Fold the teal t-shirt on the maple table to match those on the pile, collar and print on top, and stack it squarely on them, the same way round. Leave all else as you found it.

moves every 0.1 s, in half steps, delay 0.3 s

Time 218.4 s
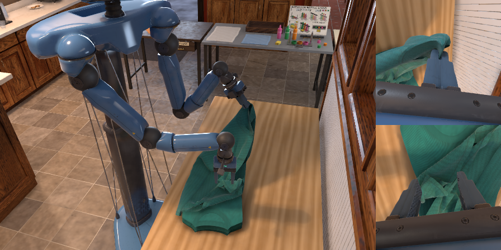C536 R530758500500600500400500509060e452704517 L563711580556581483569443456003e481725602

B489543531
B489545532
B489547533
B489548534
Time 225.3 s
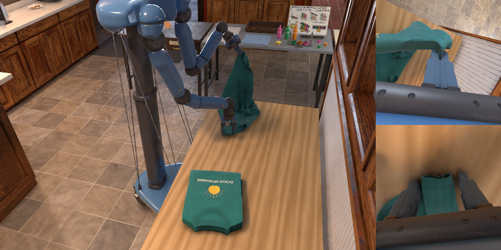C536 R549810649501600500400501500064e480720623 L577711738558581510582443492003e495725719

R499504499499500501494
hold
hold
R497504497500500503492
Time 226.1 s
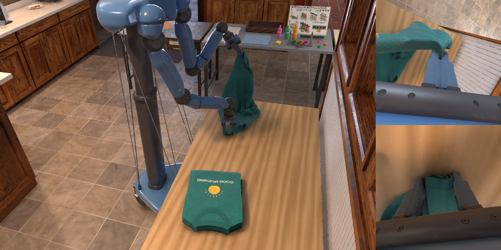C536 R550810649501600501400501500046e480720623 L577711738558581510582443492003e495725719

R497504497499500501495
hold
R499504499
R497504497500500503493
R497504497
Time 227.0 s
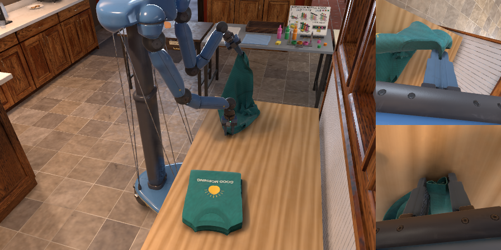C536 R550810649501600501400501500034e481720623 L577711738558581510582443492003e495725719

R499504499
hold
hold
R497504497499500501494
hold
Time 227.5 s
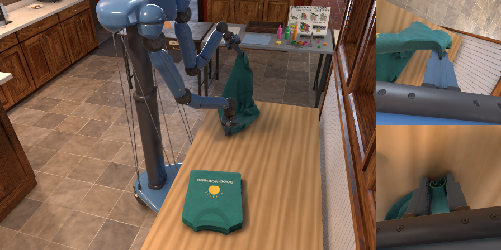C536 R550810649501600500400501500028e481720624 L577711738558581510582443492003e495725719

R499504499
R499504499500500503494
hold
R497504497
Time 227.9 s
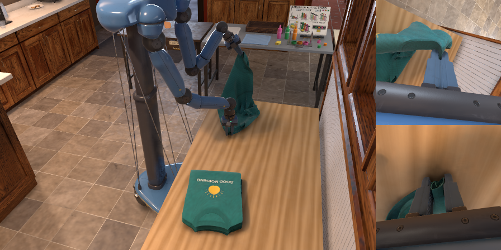C536 R550810649501600500400501500022e481720624 L577711738558581510582443492003e495725719

R498504496499500501494
hold
hold
R499504499500500500494
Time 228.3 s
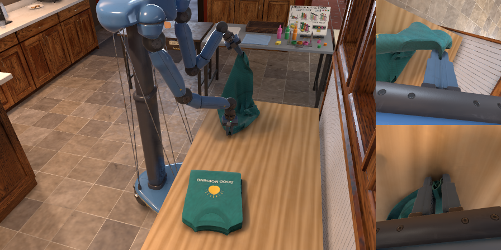C536 R551810649500600501400500501011e482719624 L577711738558581510582443492003e495725719

R500504497500500500494
hold
hold
hold
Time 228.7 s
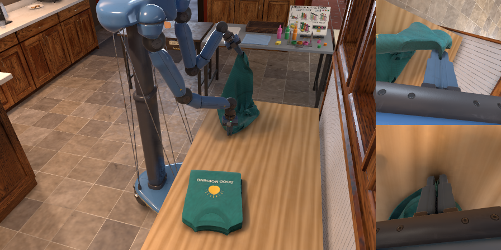C536 R551810649501600501400501501007e482719624 L577711738558581510582443492003e495725719

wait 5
R498492496 L503498497
R498478490499500499500 L504496496499500499500
R500468489497502497500 L505494494499502499500
R497462489 L504492496
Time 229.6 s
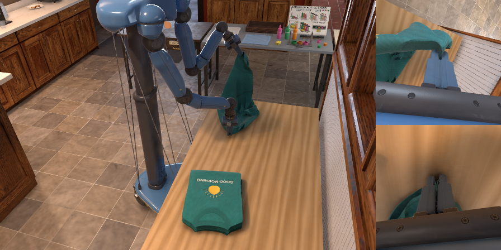C536 R551809648500600500400500501007e481720623 L578710738558581510582443492003e495725719

R498458487500502497500 L504492496499502499500
R497456486498504496500 L507492495
R498454485498504496500 L508492494500502497500
R498452482498502496500 L508492494498502496500
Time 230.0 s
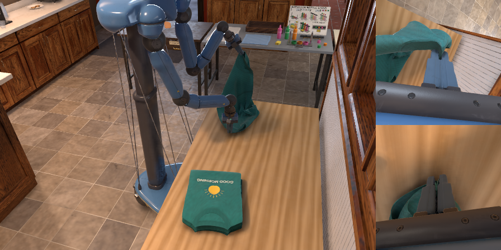C536 R551801646502600500400502502007e476722621 L579709737559581508581442491003e497724719

R498448479497502494500 L507492493497502497500
R496446478497504494500 L508492491497502497500
R498444476498504493500 L510490493
R496444472498504493500 L510490493498502496500
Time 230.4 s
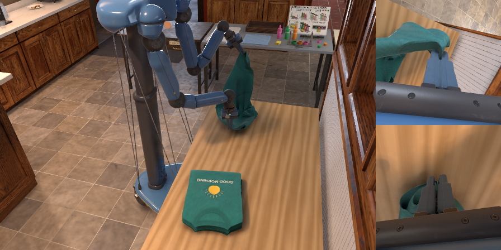C536 R550790642506600498400507504007e470723619 L581708736560580507580441490003e498724719

R494444468497504492500 L511490491498504496500
R494442465495504490500 L511488491
R495438461495504490500 L511488491497502497500
R492438458495504490500 L512488490496504496500
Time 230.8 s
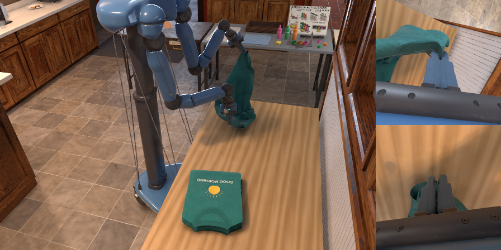C536 R549777636512599496401513507007e465724616 L583706734562578504578439489003e500724720

R492438455495504487500 L512488490498504496500
R492438452495504487500 L512488490498502496500
R492436449494504489500 L512488490498502496500
R491436448492504488500 L512488490498504496500
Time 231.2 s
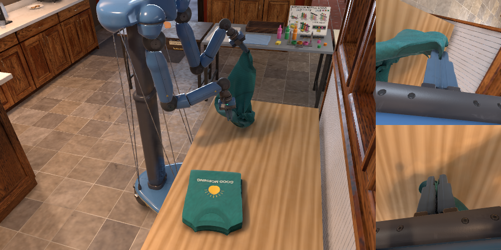C536 R548763626521598492403521509007e460725614 L586703731564577501577437489003e503723720

R491436445494504486500 L512488490498504496500
R492438444494504486500 L512488490497504494500
R493438442494504486500 L512486490
R493438442494504486500 L512486490497502497500
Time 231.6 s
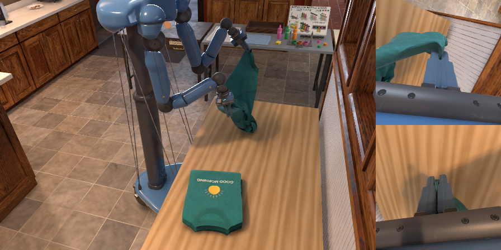C536 R546749615530595488406531511007e455725613 L589701729566575499574434488003e506722720

R493438442494504486500 L514488488497504494500
R493440442495504485500 L514488488497504494500
R495442444495504485500 L512488490498504496500
R496444445495504487500 L512488490498504496500
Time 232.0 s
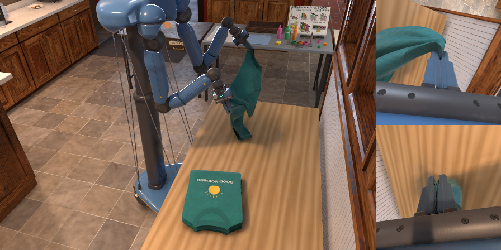C536 R544735602540590483410542512007e454726612 L592698727568573495572432487003e508722720

R499444442495504487500 L512488490
R502446442495504487500 L512488490498502496500
R503448443495504487500 L512488490497504494500
R502450445497504486500 L512488490
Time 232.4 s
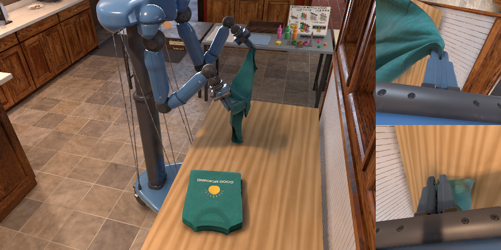C536 R543722589549585479415552513007e456725611 L595696724570571492570430486003e511721721

R502450445498504487500 L511488491498502496500
R503452446497504489500 L511488491498502496500
R505454447495502487500 L511490491498502496500
R506458449497502489500 L510490493498504496500
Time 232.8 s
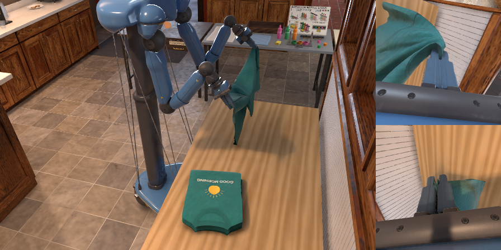C536 R544711576556579476421560514007e462725608 L598693722572569490568428486003e513720721

R506460449497504489500 L510490493
R506462452497504489500 L510490493498502496500
R505466453497502492500 L508492494498502496500
R504468457497502492500 L507492495
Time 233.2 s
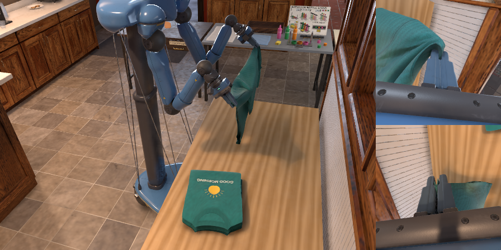C536 R545701565562573472427567514007e468723603 L600691720573567487566426485003e515719721

R504470460498502490500 L507492495500502497500
R505472462498502493500 L507492495498502496500
R506474464498502493500 L505492494
R504476469498500493500 L505494494499502499500
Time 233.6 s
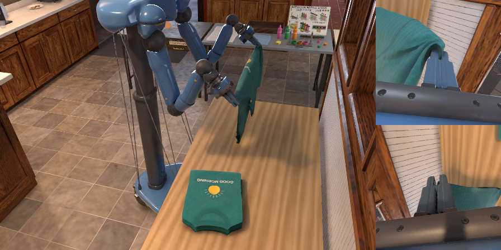C536 R547694555567568470432572514007e472722597 L602690718574566485564424485003e517719720

R503480473498500493500 L506496497
R503484476 L504494498500500497500
R502490486
R498496496499502499500 L500498500
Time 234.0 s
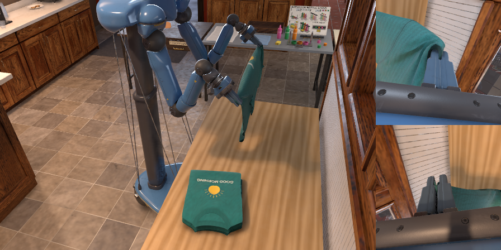C536 R548689548570565469436576513007e475720592 L604689717574565484563424485003e518718721

R497500500
hold
hold
R499498499
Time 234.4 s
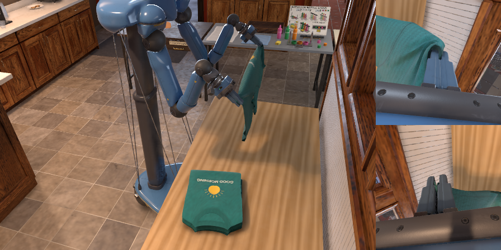C536 R548688546570564469437576513007e476719591 L604688717575564484562423485003e518718720

hold
hold
hold
hold
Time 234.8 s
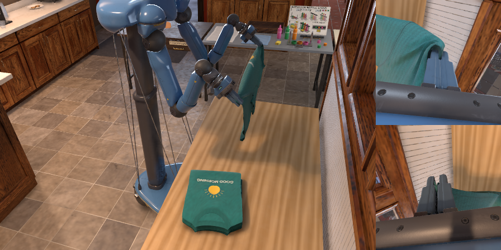C536 R548688546570564469437576513007e476719591 L604688717575564484562423485003e518718720

hold
hold
hold
hold
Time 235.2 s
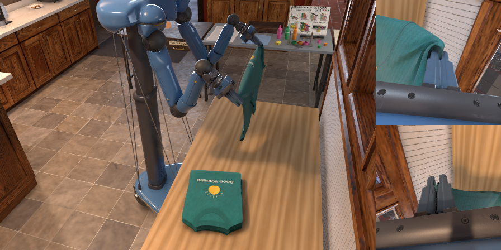C536 R548688546570564469437576513007e476719591 L604688717575564484562423485003e518718720

hold
hold
hold
hold
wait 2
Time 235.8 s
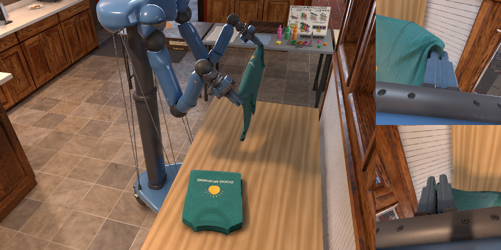C536 R548688546570564469437576513007e476719591 L604688717575564484562423485003e518718720

L493506505501500501500
R497500503 L485514508503500503500
R496500504 L481520509504500504500
R496498504 L481522509504500504500
R496498504501500501500 L478524509506500505500
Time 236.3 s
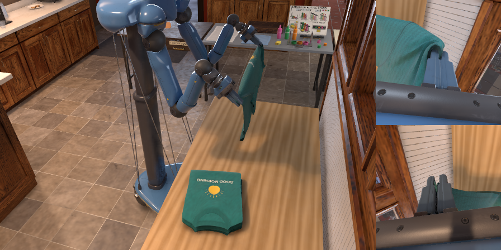C536 R548688546570564469437576513007e476719591 L603689717574565484563424485003e516719720

R496500504 L476526511506498505500
R496500504 L475528512506498505500
R496502504 L474534511506500508500
R495502506500500503500 L472536513506500508500
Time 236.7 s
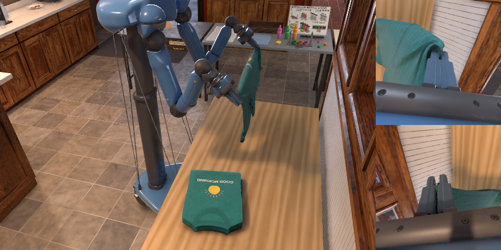C536 R547688547570565469436576514007e476719591 L598695719572568486566427482003e511721720

R495500509 L471538514507500510500
R496500507 L469540513507500510500
R496502507 L471542511507500510500
R495502509501500501500 L471546511506500511500
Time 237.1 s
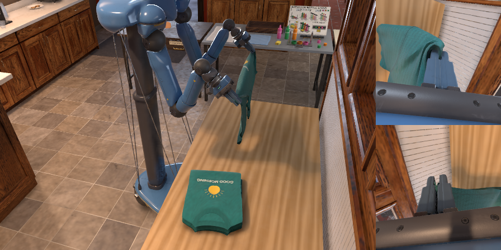C536 R547689548569566469435575514007e476720592 L592703722568573490570432479003e504723719

R496504510500500503500 L468548511506500511500
R495504512500500503500 L465550511506500511500
R495504514 L464552513505500513500
R495506514501500501500 L462556514506500514500
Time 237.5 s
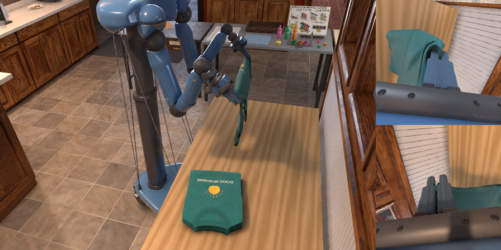C536 R546689550568566470435574514007e475720593 L586713724561579493576439476003e494725718

R495510514500500503500 L467558513506500514500
R496512513500500503500 L475560510505500513500
R500516508502502504500 L483562506505500513500
R510530504 L499564501503502511500
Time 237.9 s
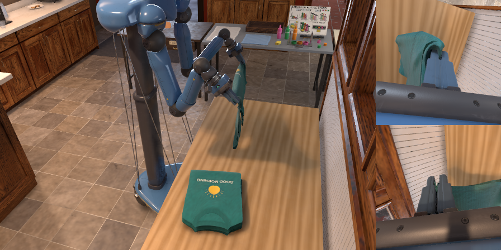C536 R545691554567568470433573515007e474721595 L578725727553584496581448474003e484726716

R517544499501500501500 L515564495500502511500
R524552495501500501500 L524562492500502511500
R531554490 L529558492499504510500
R536552487 L536554490500502508500
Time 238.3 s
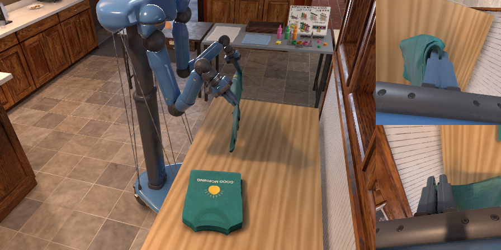C536 R546697555565570470431571515007e470722599 L576739727545589498585456472003e481726715

R540548485 L541550488500502508500
R545548484501500499500 L543546485499502507500
R547548484503500497500 L546544485500502506500
R547546484 L546542485500502506500
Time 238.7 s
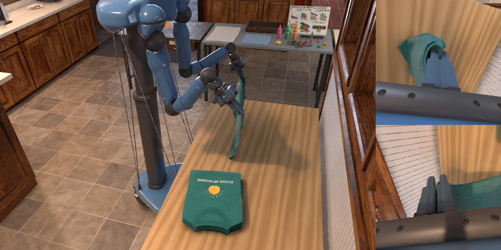C536 R553708553565570471431571516007e468723601 L583752725538592497588463471003e487725716

R547544484500502497500 L545540487500500506500
R545542484501502496500 L543540488500500506500
R540538485 L541538488500500506500
R538538486 L538536488499500504500
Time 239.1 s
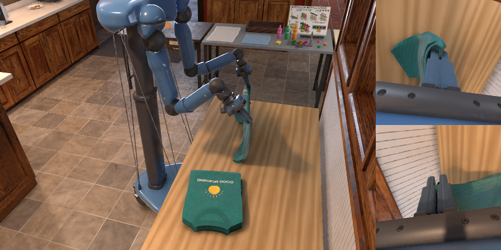C536 R564719550565570471432571517007e469723601 L592763722533594495590467470003e497725717

R538538486501500496500 L536536487499500504500
R536536487 L535534489500500506500
R533534487 L534530490500500506500
R531532487501500499500 L531528490499502504500
